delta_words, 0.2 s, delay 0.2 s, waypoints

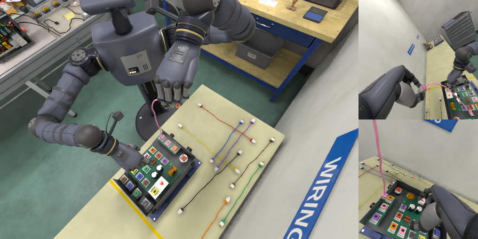R -191 635 155, 18 96 21, 75 0 -66, 40, tips 15 9 125, 15 84 125, 6 44 74, -10 40 66, -22 39 59. L -52 339 212, -13 95 -29, 38 31 87, 5, tips 15 -32 124, 16 -58 125, 7 -45 62, -10 -43 56, -22 -42 50. Base. Camera 862, -7 90 43, 100 8 0

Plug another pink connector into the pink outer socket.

R left 1 near 1 close 1t499500500i500500500m500500499r500500499l501500499 L right 0 tipaway 0 close 5t501490497i502510497r500500500l501501501 B500500500
